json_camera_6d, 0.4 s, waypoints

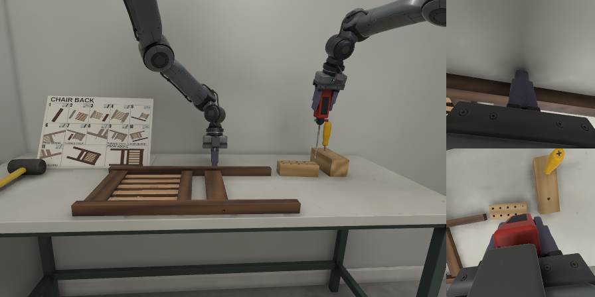R 363 -155 965, -6 83 55, 99 1 10, 46. L -33 72 1040, 0 100 0, 99 1 11, 0. Base. Camera 349, 4 -97 -25
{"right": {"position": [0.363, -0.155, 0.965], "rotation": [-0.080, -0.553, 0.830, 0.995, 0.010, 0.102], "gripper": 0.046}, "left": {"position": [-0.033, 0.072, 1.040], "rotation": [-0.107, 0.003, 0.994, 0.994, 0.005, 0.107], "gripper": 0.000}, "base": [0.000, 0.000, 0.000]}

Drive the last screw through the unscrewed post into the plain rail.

{"right": {"position": [0.336, -0.150, 0.936], "rotation": [0.091, -0.585, 0.806, 0.990, 0.139, -0.011], "gripper": 0.036}, "left": {"position": [-0.033, 0.072, 1.040], "rotation": [-0.106, 0.003, 0.994, 0.994, 0.005, 0.106], "gripper": 0.000}, "base": [0.000, 0.000, 0.000]}
